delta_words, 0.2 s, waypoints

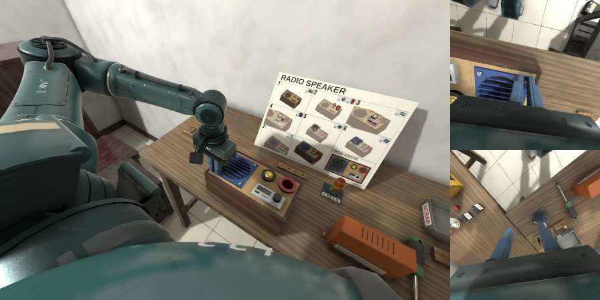R 531 258 -102, 0 100 1, -52 -1 85, 49. L -28 407 326, 0 100 0, -80 0 59, 9. Base. Head 37 45. Camera 1321, 0 71 71, 100 0 0

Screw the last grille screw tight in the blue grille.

L left 2 away 2 cw 23 close 9 B500500500
